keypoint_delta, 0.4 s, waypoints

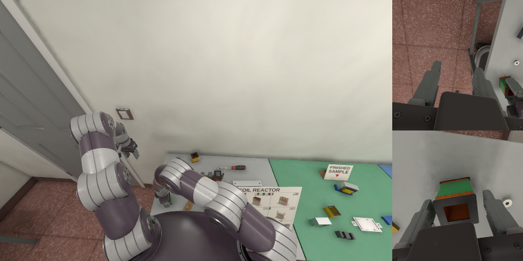R -177 856 262, 0 100 0, -24 0 97, 76. L -385 676 447, 0 100 0, 99 0 -15, 50. Base. Camera 905, 0 71 70, 100 0 0

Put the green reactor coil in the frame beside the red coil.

R500501500489499539509499461 L501500500499501500499501499 B501500500
